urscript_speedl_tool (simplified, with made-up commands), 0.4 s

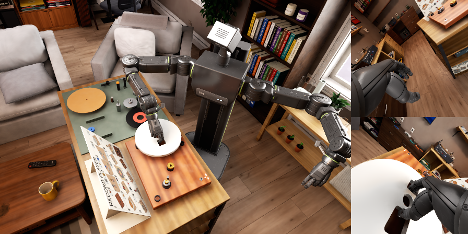R -34 980 777, 0 100 1, 45 1 -89, 44, tips 14 10 105, 20 67 105, 6 67 106, -9 36 47, -18 35 43. L 640 892 492, 0 100 0, 73 0 68, 43, tips 12 -12 104, 20 -67 105, 5 -67 105, -8 -34 56, -18 -33 50. Base. Camera 1067, 4 73 69, 100 -6 0

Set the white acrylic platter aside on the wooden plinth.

right: speedl(in_tool([0.000, 0.000, 0.004, 0.00, 0.00, 0.00]), a=5)
right: rq_move(163)
right: set_thumb([-0.002, 0.000, 0.002])
right: set_index([0.000, 0.000, 0.000])
right: set_middle([0.000, 0.000, 0.000])
right: set_ring([0.000, 0.000, 0.000])
right: set_little([0.000, 0.000, 0.000])
left: speedl(in_tool([0.001, 0.000, -0.001, 0.00, 0.00, 0.00]), a=5)
left: rq_move(120)
left: set_thumb([0.000, 0.000, 0.000])
left: set_index([0.000, 0.000, 0.000])
left: set_middle([0.000, 0.000, 0.000])
left: set_ring([0.000, 0.000, 0.000])
left: set_little([0.000, 0.000, 0.000])
set_base([0.000, 0.000, 0.000])
